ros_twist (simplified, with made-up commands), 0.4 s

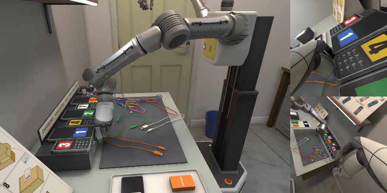R 478 -167 519, -12 12 -99, 72 69 0, 23, tips 15 31 134, 25 70 135, 6 71 135, -11 71 131. L 685 512 26, 7 4 -100, 17 -98 -3, 9, tips 17 -34 122, 18 -70 123, 7 -48 69, -11 -46 61. Base. Camera 515 1117 487, -1 -91 -41, -100 1 0

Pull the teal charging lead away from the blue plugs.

right_twist: {linear: {x: 0.000, y: 0.000, z: 0.000}, angular: {x: 0.00, y: 0.00, z: 0.00}}
right_gripper: {position: 0.023}
right_thumb: {thumb_x: 0.000, thumb_y: 0.000, thumb_z: 0.000}
right_index: {index_x: 0.000, index_y: 0.000, index_z: 0.000}
right_middle: {middle_x: 0.000, middle_y: 0.000, middle_z: 0.000}
right_ring: {ring_x: 0.000, ring_y: 0.000, ring_z: 0.000}
left_twist: {linear: {x: -0.023, y: -0.002, z: 0.057}, angular: {x: 0.00, y: 0.00, z: 0.00}}
left_gripper: {position: 0.012}
left_thumb: {thumb_x: 0.000, thumb_y: 0.000, thumb_z: 0.000}
left_index: {index_x: 0.002, index_y: 0.003, index_z: 0.000}
left_middle: {middle_x: 0.000, middle_y: 0.001, middle_z: 0.018}
left_ring: {ring_x: 0.000, ring_y: 0.005, ring_z: 0.016}
cmd_vel: {linear: {x: 0.000, y: 0.000}, angular: {z: 0.000}}
